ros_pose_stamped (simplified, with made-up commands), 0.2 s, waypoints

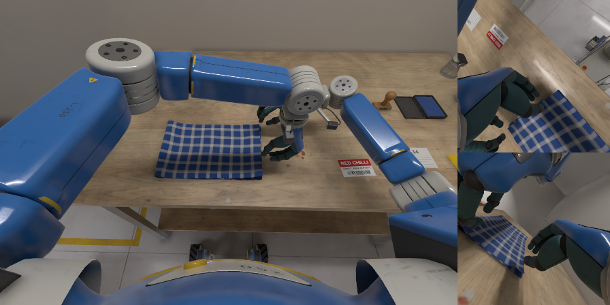R 551 -121 951, 0 58 -81, 0 81 58, 16, tips 15 31 124, 21 62 125, 4 63 125. L 422 -120 950, 0 58 -81, 0 81 59, 17, tips 15 -31 124, 21 -63 125, 4 -63 125. Base. Head 0 58. Camera 123 -3 1443, 53 0 -85, 0 -100 0
right_pose: {position: {x: 0.5505, y: -0.1207, z: 0.9508}, orientation: {x: 0.000, y: 0.952, z: 0.306, w: 0.001}}
right_gripper: {position: 0.0164}
right_thumb: {thumb_x: 0.0152, thumb_y: 0.0310, thumb_z: 0.1240}
right_index: {index_x: 0.0210, index_y: 0.0623, index_z: 0.1251}
right_middle: {middle_x: 0.0041, middle_y: 0.0626, middle_z: 0.1254}
left_pose: {position: {x: 0.4216, y: -0.1196, z: 0.9499}, orientation: {x: 0.001, y: 0.952, z: 0.307, w: 0.001}}
left_gripper: {position: 0.0168}
left_thumb: {thumb_x: 0.0149, thumb_y: -0.0310, thumb_z: 0.1244}
left_index: {index_x: 0.0207, index_y: -0.0626, index_z: 0.1249}
left_middle: {middle_x: 0.0038, middle_y: -0.0629, middle_z: 0.1248}
base: {forward: 0.0000, left: 0.0000, turn_left: 0.000}
head: {pan: -0.001, tilt: 1.012}

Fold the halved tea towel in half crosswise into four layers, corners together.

right_pose: {position: {x: 0.5506, y: -0.1257, z: 0.9685}, orientation: {x: 0.000, y: 0.963, z: 0.268, w: 0.001}}
right_gripper: {position: 0.0165}
right_thumb: {thumb_x: 0.0151, thumb_y: 0.0317, thumb_z: 0.1245}
right_index: {index_x: 0.0211, index_y: 0.0624, index_z: 0.1251}
right_middle: {middle_x: 0.0042, middle_y: 0.0628, middle_z: 0.1254}
left_pose: {position: {x: 0.4216, y: -0.1247, z: 0.9677}, orientation: {x: 0.001, y: 0.963, z: 0.270, w: 0.001}}
left_gripper: {position: 0.0170}
left_thumb: {thumb_x: 0.0152, thumb_y: -0.0304, thumb_z: 0.1243}
left_index: {index_x: 0.0206, index_y: -0.0632, index_z: 0.1249}
left_middle: {middle_x: 0.0038, middle_y: -0.0633, middle_z: 0.1248}
base: {forward: 0.0000, left: -0.0001, turn_left: 0.000}
head: {pan: -0.002, tilt: 1.011}
